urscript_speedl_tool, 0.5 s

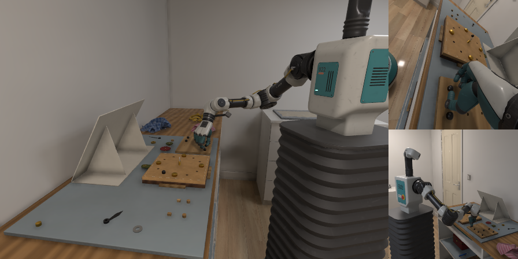R 55 397 1021, 0 100 0, -49 0 -87, 14, tips 18 26 106, 17 67 108, 7 44 74, -10 40 66, -22 39 59. Base. Camera 434, 0 28 96, 100 0 0

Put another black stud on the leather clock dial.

speedl(in_tool([-0.003, 0.003, 0.026, 0.00, 0.00, 0.00]), a=5)
rq_move(235)
set_thumb([0.000, 0.011, -0.002])
set_index([0.002, -0.010, 0.000])
set_middle([0.000, 0.000, 0.000])
set_ring([0.000, 0.000, 0.000])
set_little([0.000, 0.000, 0.000])
set_base([0.000, 0.000, 0.000])
